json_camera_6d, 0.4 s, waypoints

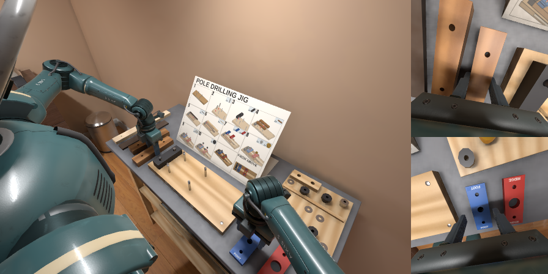R 125 270 543, 2 75 66, 70 46 -55, 59. L -225 55 853, 2 75 66, 74 43 -52, 41. Base. Camera 618, -2 -75 -66
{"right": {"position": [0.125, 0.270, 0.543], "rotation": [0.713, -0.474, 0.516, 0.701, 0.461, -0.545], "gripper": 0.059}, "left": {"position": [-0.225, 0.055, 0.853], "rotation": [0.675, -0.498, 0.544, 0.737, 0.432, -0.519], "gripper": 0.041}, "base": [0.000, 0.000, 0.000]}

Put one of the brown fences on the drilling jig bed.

{"right": {"position": [0.125, 0.270, 0.543], "rotation": [0.713, -0.474, 0.516, 0.701, 0.461, -0.545], "gripper": 0.060}, "left": {"position": [-0.222, 0.026, 0.825], "rotation": [0.629, -0.524, 0.574, 0.777, 0.400, -0.486], "gripper": 0.001}, "base": [0.000, 0.000, 0.000]}
